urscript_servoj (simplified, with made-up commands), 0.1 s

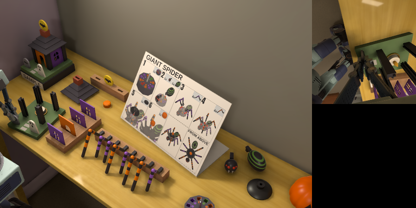R joints -59 28 -13 125 -13 41 143, 301 190 60, 4 -33 -94, 100 9 1, 4. Torso joints 337. Base. Camera -306 -869 1131, 61 40 -68, 55 -84 0
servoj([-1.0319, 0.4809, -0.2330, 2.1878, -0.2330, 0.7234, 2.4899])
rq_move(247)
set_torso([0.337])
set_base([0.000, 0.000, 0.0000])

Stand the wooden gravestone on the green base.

servoj([-1.0280, 0.4874, -0.2333, 2.1934, -0.2324, 0.7059, 2.4876])
rq_move(255)
set_torso([0.336])
set_base([0.000, 0.000, 0.0001])
